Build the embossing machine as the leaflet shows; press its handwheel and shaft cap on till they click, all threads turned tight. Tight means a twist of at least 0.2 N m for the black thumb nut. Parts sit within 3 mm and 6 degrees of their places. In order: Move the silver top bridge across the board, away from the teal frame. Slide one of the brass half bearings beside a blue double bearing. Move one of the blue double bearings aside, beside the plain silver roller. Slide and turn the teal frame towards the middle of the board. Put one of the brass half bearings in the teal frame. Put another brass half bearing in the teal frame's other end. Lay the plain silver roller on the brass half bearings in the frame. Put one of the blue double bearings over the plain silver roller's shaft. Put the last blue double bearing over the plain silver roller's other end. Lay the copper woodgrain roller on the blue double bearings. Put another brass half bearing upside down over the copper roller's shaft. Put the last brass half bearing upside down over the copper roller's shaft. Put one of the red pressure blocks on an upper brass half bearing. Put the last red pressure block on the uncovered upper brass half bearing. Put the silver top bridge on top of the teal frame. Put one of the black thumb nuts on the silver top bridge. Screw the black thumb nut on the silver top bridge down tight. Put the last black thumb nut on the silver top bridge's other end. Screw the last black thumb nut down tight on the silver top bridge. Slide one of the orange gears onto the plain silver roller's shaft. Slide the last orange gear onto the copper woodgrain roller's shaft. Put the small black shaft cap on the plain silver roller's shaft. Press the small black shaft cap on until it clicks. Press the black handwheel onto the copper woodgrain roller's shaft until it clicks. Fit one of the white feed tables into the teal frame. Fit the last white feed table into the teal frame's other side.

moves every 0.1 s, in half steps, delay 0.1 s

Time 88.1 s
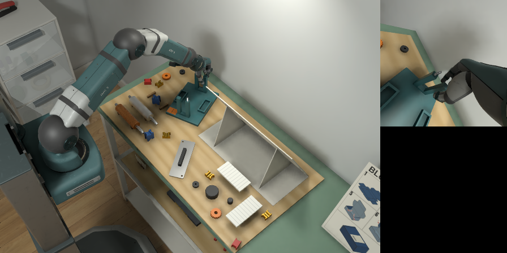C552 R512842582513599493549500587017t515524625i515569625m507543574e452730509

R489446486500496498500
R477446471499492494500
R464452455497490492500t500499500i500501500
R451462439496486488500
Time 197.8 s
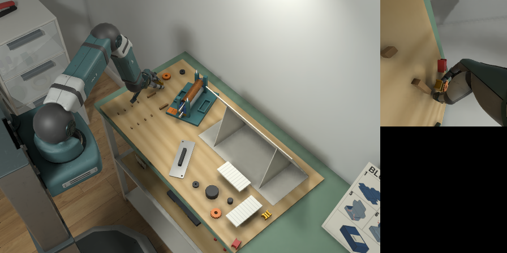C552 R462863597564573526462500593020t515522625i516571626m506543574e431740529

R500500500t500507500i500494500
hold
Rt500507500i500494500
Rt500506500i500494500
Rt500505500i500494500
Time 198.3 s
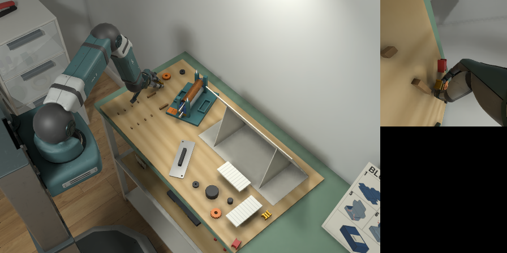C552 R462864597564572526462500593010t515529625i516566626m506543574e431740529

Rt500504499i500495499
Rt501509497i501490497m500500498
Rt501515495i502485495m500500497
Rt502516494i503485494m500500497
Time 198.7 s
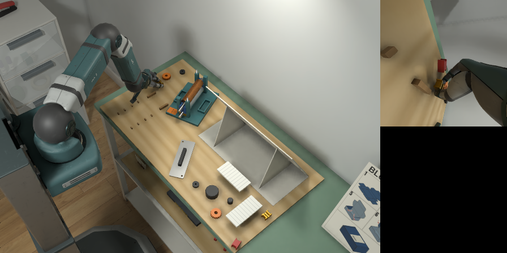C552 R462864597564573526462500593007t515531625i515563626m507543573e431740529

Rt501517494i503483494m500500497
Rt501517495m500500497
Rt501516495m500500497
Rm500500497
R502498500
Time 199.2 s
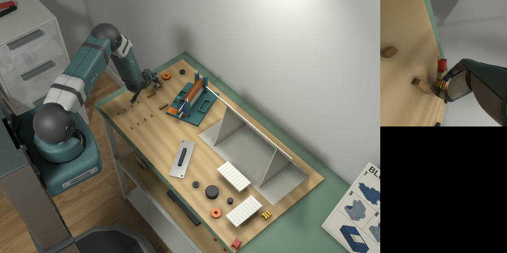C552 R462864597564573526462500593006t516532624i516563625m507543569e431740529

R504488499m500500497
R510478496500502500500
R527474493500506500500m500500497
R545478490500508500500
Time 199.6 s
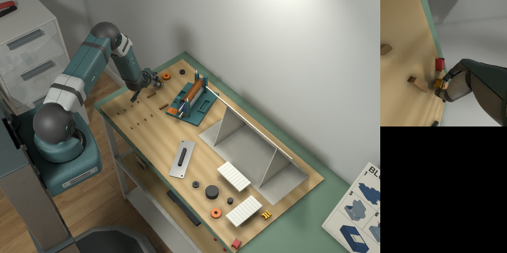C552 R463861597564572525463500593006t516532624i516563625m507544566e431738528

R559488488500510500500
R566500485500512500500m500501499
R557512487500510500500
R539518489500508500500
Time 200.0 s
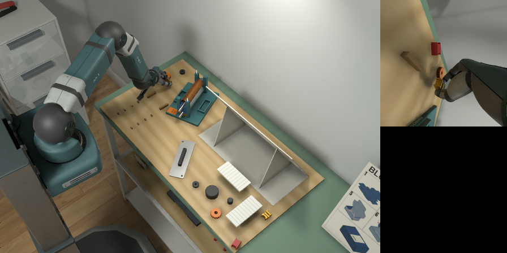C552 R474859594566573521470500595006t516532624i516563625m507544564e437737526

R521520494
R508518499
R502512500
hold
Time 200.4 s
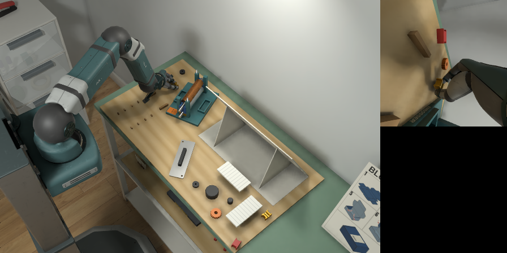C552 R479863593566573519473500596007t516532624i516563625m507545563e439741525

hold
hold
R500500500498506511500t500512497i502486496m500501499
R502498502495512521500t499509498i501489497
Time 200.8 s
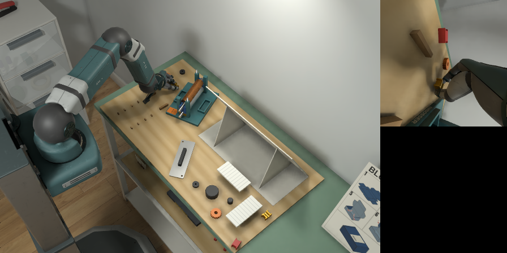C552 R479864593566573518473500596007t515532624i515563625m507545563e439742525

R503498504494516525500t499508498i501491497
R505498503494518525500t500507499i501492498m500500501
R504498501496518523500t500506499i501494499m500499502
R504498501498520523500m500499503
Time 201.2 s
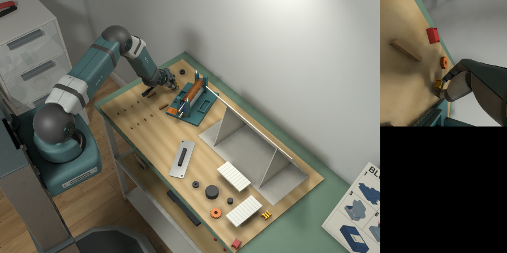C552 R479863593554584508485500599008t514531625i515563626m507545563e440739525

R504498501498520523500t501505499i501495499m500499503
R504500501498520523500m500500503
R504500501500522522500m500500503
R504500501501520520500
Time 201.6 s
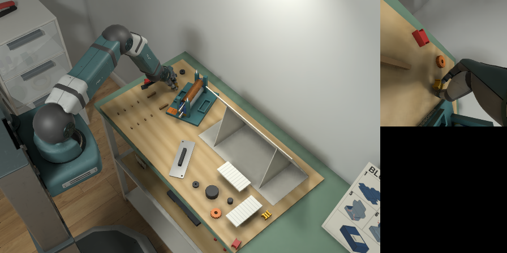C552 R479863593540592500500500600008t515530625i515563626m507544566e441738524

R504502501500514512500t500504499m499500502
Ri500496499
hold
Rm500500501
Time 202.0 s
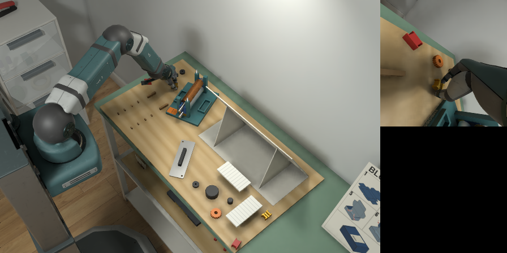C552 R479863593532595497508500600008t515530625i515563626m506544569e441738524

Rt500503499i500497499
Rt500501500i500499500
Rt500499500i500501500m500500499
Rt500497500i500503500
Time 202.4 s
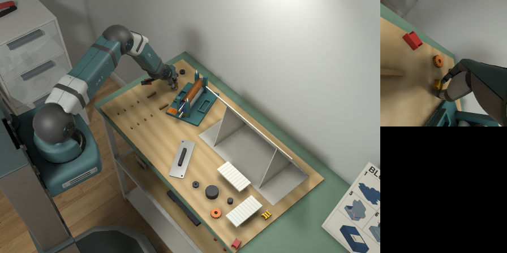C552 R479863593532595497508500600009t514529625i515563626m506544569e441738524

Rt500495500i500505500
hold
Ri499505500
Ri499505501
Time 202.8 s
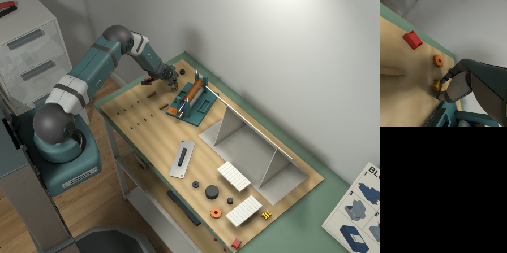C552 R480863593532595497508500600014t514526625i516565625m506544568e441738524

R500500500t501495500i500508501m500500502
R500494500500498498500i500507500m500499503
R498486500t501497500i500507500m500499504
R494482499501492494500t500501500i500501500
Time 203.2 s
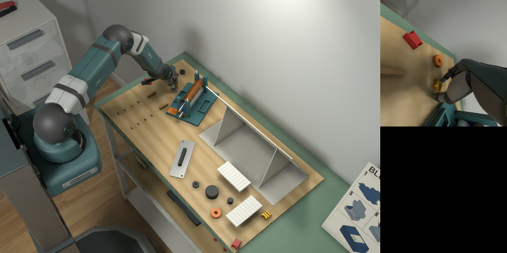C552 R480862593533594497508500600021t515522625i515573626m506543571e441738524

R489482498500488490500i500497500m500501503
R485488496500484486500m500501502
R483492497501482484500
R485500496501482484500
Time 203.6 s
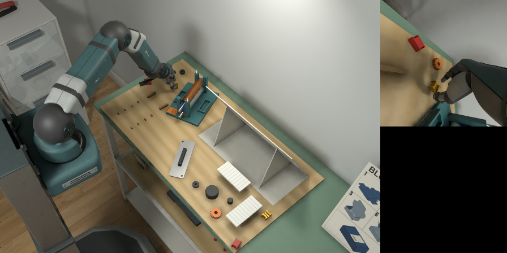C552 R477859593541591501498500600020t515523625i515571626m506544574e440734524

R487500496500486486500
R492500499499492492500
hold
R500500500500500500500
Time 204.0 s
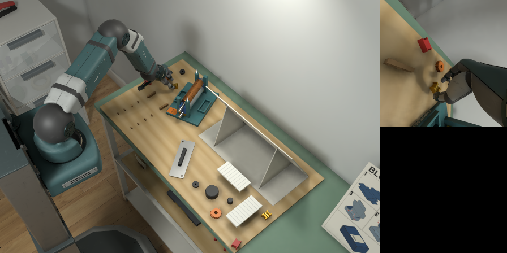C552 R476859593547588505489500599019t515523625i515571626m506544574e438733524

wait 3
R500508500500502502500
R500516500
R500520498501504504500
R500516498
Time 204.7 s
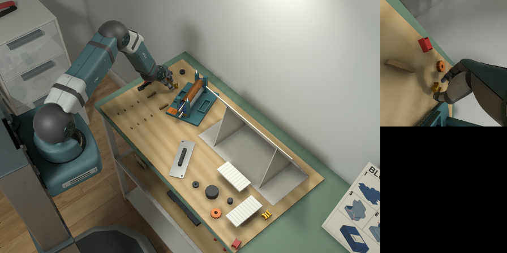C552 R476861593547588504491500600019t515523625i515571626m506544574e439735524

R500510500500502502500
R500504500
hold
Rt500506500i500494500
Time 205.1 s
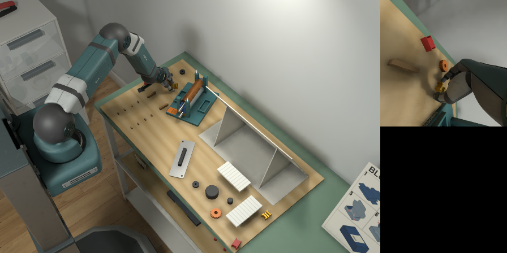C552 R475863593545589504492500600019t515523625i515571626m506544574e439737525

hold
Rt500506500i500494500
Rt500506500i500494500
Rt500505500i500494500
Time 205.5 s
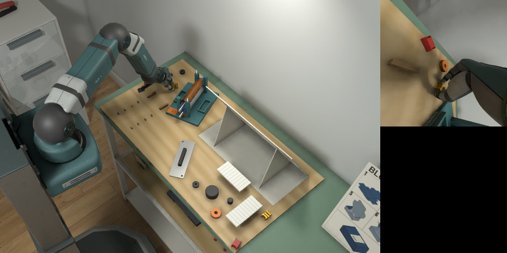C552 R475863593545589504492500600010t515529625i515565626m506544574e439737525

Ri500498499
Rt500503499i500496499m500500499
Rm500500498
Rm500500497
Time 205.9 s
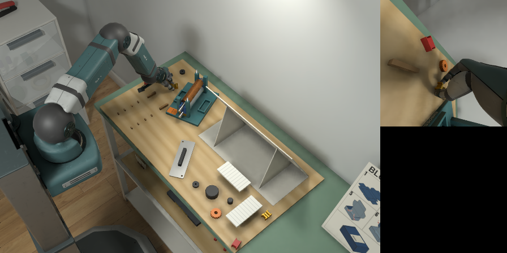C552 R475863593545589504492500600008t515531625i515563626m506544574e439737525

Ri501496499
hold
hold
R500502498500490490500
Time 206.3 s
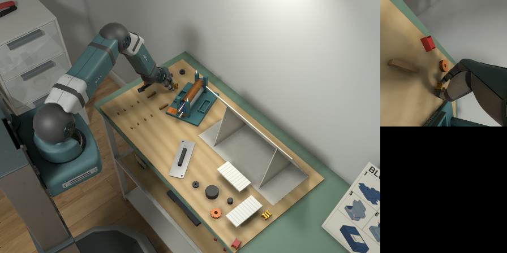C552 R475863593545589504492500600008t515530625i516562626m506544571e439737525

R497504496502480477500
R495504497504478473500
R495504497506478473500
R497504496507480470500
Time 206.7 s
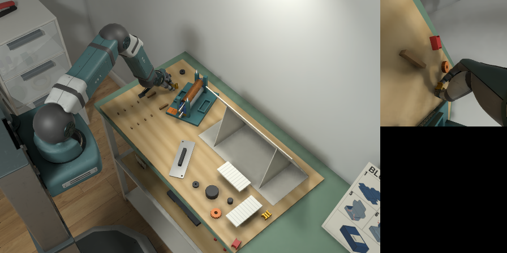C552 R475863592557581512480500598008t515530625i516562626m506544571e438738525

R497504496509480470500
R497506496509482470500
R497504496510486472500
R497504496507492483500
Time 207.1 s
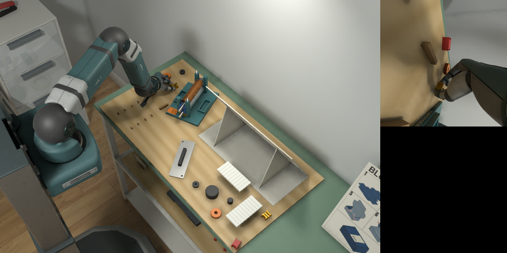C552 R475863592571566525466500594008t515530625i516562626m506544571e438742526

R500502498503496493500
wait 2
R500500500500500500500t502508498i501494498m500500499
Rt502514496i501489496m500500497
Rt503518494i502485495
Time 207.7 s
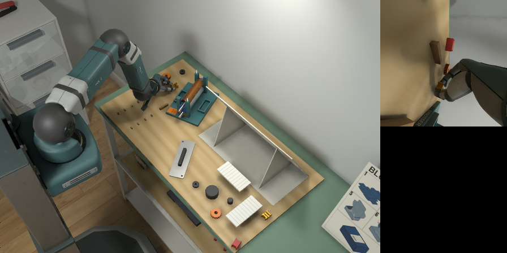C552 R475864592574562528464500593008t515530625i516562626m506544571e438744526

Ri502485495m500500497
Rm500500497
Rt502516495i503484495m500500497
Rm500500497
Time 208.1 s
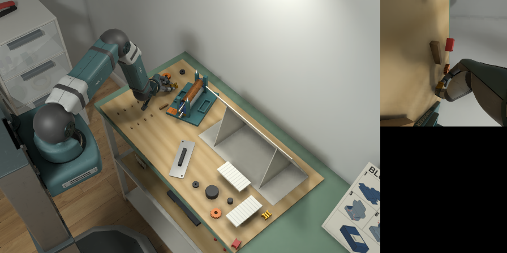C552 R475864592574562528464500593006t515532624i515562625m507544567e437744526

R500496500
R500492500500500502500m500501498
R502488502496506513500
R505486503492512524500
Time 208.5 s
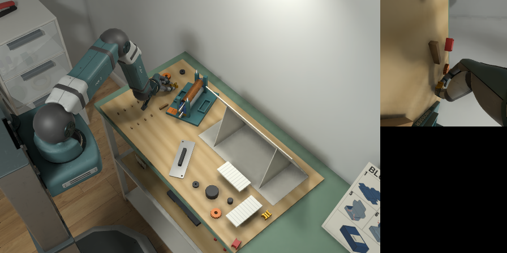C552 R475863592573562528464500593006t516532624i516562626m507545564e437743526

R505486503491516530500
R503488504491518530500
R503490504491520530500
R505490503492520528500
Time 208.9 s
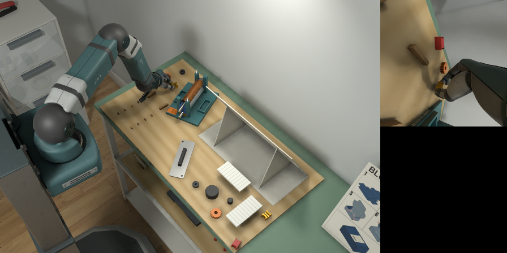C552 R475861592562576517474500597007t516532624i516562626m507545563e438737525

R504490501494522527500
R504490501496524527500
R505492503498524527500
R505494503498524525500
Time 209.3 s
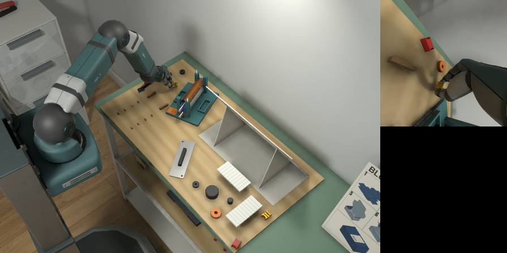C552 R476860592547588505490500600007t516532624i516562626m507545563e439734524

R504494501500526524500
R504494501502526524500
R504494501502526522500
R504494501504528522500
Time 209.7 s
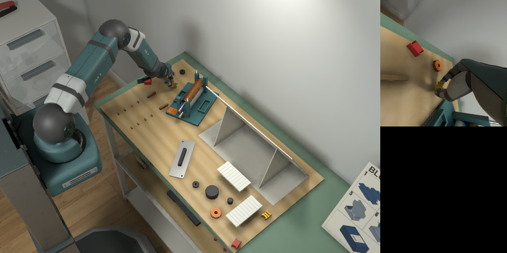C552 R476859593531595497509500600007t516532624i516562626m507545563e439733524

R504496499504528522500
R504498499506528521500
R506496499507528519500
R506496499507528519500
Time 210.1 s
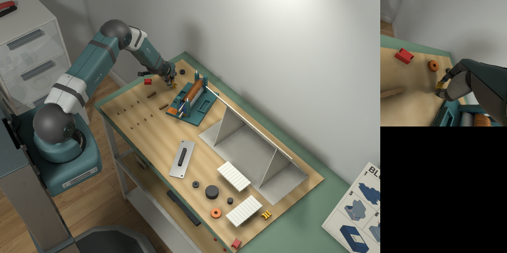C552 R476858593514599496529500596007t516532624i516562626m507545563e441732523

R504498499507528519500
R504498497509530519500
R504498497511530518500
R504498497511528516500
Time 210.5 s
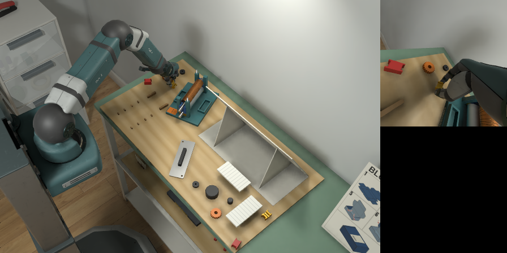C552 R476858593500600500548500588007t516532624i516562626m507545563e442732522

R503500495511528516500
R503500495513528516500
R503500495515528516500
R503500495515528516500
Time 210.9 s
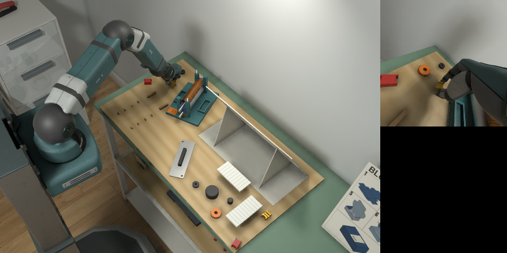C552 R476858592489599510566500576007t516532624i516562626m507545563e443732522

R501500496517528515500
R501500496519528515500
R501500496518526513500
R501502496518524513500
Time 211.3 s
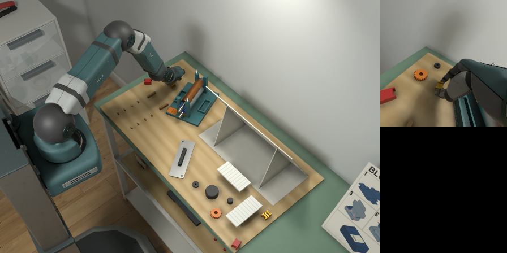C552 R476858592481595525580500560007t516532624i516562626m507545563e443732521

R501504494520524513500
R501504494522524512500
R501504494524524512500
R499504494526522512500
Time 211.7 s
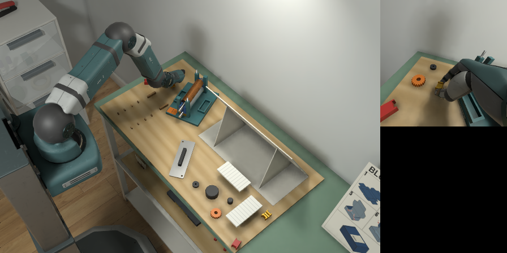C552 R476858592478588543589500545007t516532624i516562626m507545563e444734521

R499504494528520510500
R499504496528518510500
R499504494528518510500
R499504494530516509500
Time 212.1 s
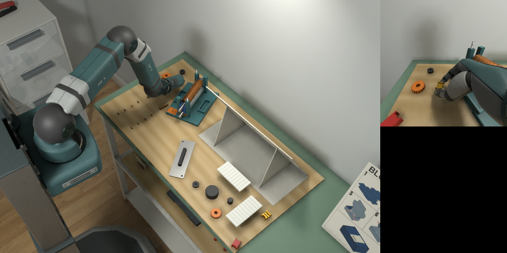C552 R476858592480576562595500531007t516532624i516562626m507545563e445738522

R501504494532516509500
R501504496532514507500
R500504498521508505500
hold
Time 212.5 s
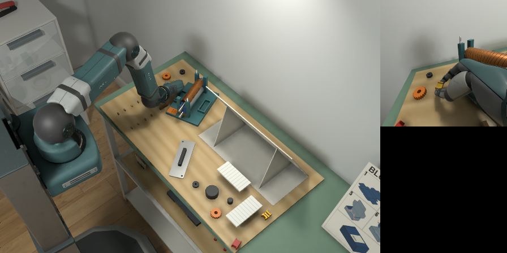C552 R477858591483559579598500520007t516532624i516562626m507545563e445745522

hold
hold
R500504498t502512496i501486495m500500499
R500508498498500500500t503510497i501488496
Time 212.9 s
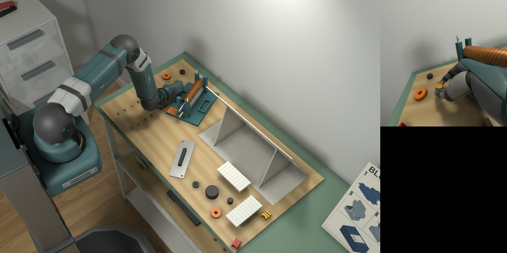C552 R476859591484556581598500519007t516532624i516562626m507545563e445747522

R501504496488496498500t502509498i501490497
R503500493477492494500t501509498i501492498
R503498493474490492500t500508498i501493498
R503498495477490494500m500500501
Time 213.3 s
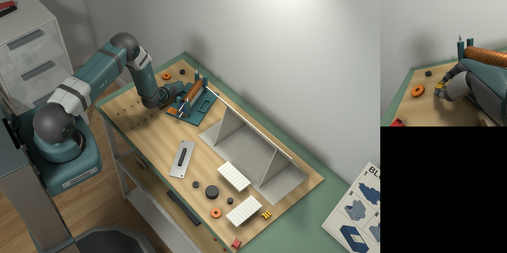C552 R477860590483565574597500523008t517531625i515562625m507545562e446745522

R504500497477490494500t500507498i501493498
R504500497477488494500i501494498m500499502
R502500500476486492500
R502502500476484492500
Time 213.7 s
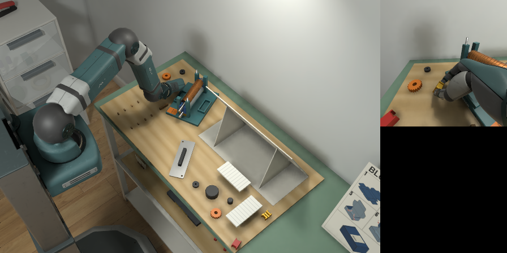C552 R477860589480577561595500531008t517530625i515562625m507545564e446739521

R502502502476482490500t499507499m500500501
R504500501476482490500
R504502501476480490500m500500501
R502502502478478488500t499507498i500495499
